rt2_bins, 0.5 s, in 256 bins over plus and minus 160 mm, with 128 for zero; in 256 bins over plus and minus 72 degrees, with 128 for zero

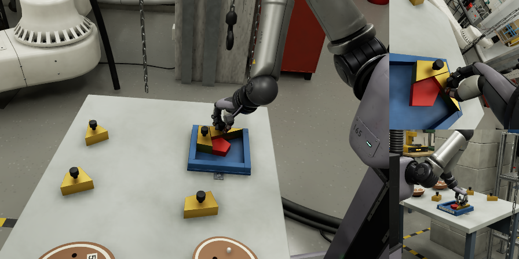R 373 -214 49, 3 -2 -100, 39 -92 3, 9, tips 12 27 104, 21 50 105, 5 48 105, -8 32 50. Base. Camera 596 491 637, -16 -76 -63, -98 18 4

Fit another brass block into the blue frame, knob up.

0 129 130 144 128 128 127 90 129 115 129 127 147 128 128 148 127 128 129 131 128 128 128
